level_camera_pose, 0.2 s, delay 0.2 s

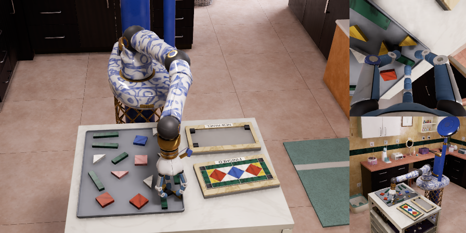R -1 1135 1059, 3 99 -14, 23 -15 -96, 36, tips 0 -26 147, 22 13 147, -22 13 147. Base. Camera 2001, 1 61 79, 100 -1 0
R500784515503599486523485404036t500500500i500500500m500500500 B500500500

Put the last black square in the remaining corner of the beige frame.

R500787515503599486523485404036
